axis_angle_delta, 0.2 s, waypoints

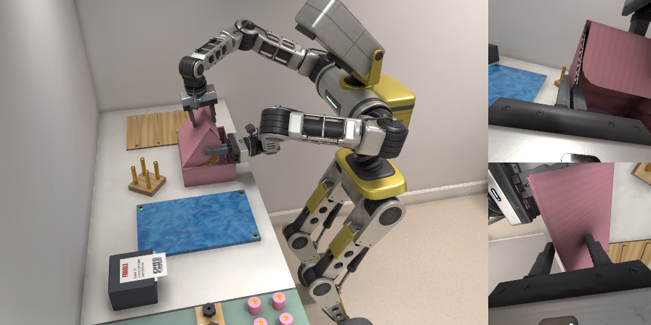R 485 -162 186, -15 -13 -98, 99 -3 -14, 56. L 491 -69 128, 100 -1 4, -1 -100 2, 2. Base. Camera 656 1085 934, -19 -78 -59, -97 24 0

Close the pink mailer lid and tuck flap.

right position: 0.2 -0.1 -0.2; rotation: -0.11 -0.97 -0.21 0.6; gripper: 5.5
left position: 0.0 0.0 0.0; rotation: 0.37 -0.72 0.59 0.3; gripper: 0.0
base: 0.0 0.0 0.0
